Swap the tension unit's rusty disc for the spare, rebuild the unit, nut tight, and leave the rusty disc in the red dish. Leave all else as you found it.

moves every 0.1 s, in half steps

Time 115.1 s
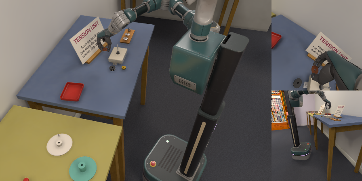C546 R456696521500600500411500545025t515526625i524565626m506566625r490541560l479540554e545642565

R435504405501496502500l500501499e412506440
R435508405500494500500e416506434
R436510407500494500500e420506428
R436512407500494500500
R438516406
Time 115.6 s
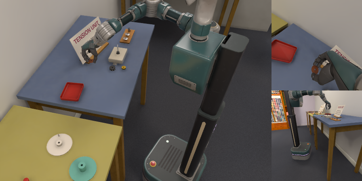C546 R439698498501600500409501541024t515526624i524565626m506566625r490541559l478541554e523643548

R436518407501496502500
R436522407501494502500
R436528409499494503500
R440536412499494503500
R445542420e464548407
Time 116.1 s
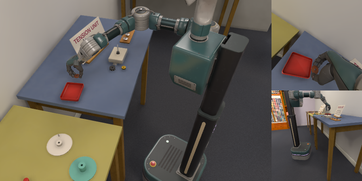C546 R423706475500600500407500537024t515526624i524565626m506567625r490541559l478541554e509650525

R458548437501496502500e476552423
R472552457501496502500e486556441
R486546480e496546467
R495532493
R502516499
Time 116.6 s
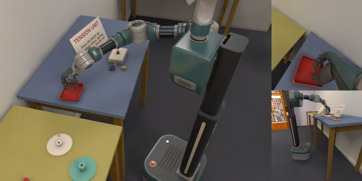C546 R417717467500600501406500535024t515526624i524565626m506567625r490541559l478541554e505661511

hold
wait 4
R503500501
hold
hold
R503498501
